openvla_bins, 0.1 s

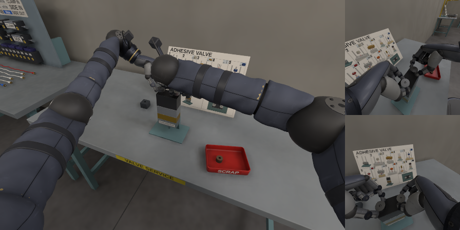R 14 -89 607, -29 31 91, 87 -31 38, 12, tips 11 28 124, 17 66 126, 7 45 63, -10 43 56, -22 42 51. L -46 -108 632, 28 95 13, -87 31 -38, 13, tips 18 -27 125, 15 -65 125, 6 -45 62, -10 -43 56, -22 -42 51. Base. Head 16 39. Camera 537, 0 -78 -63

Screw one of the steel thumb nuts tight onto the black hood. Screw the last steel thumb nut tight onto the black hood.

128 125 125 128 128 128 40 128 127 128 128 130 128 128 128 128 128 128 128 128 128 128 127 125 125 128 128 128 44 128 129 128 128 126 128 128 128 128 128 128 128 128 128 128 128 128 128 128 128
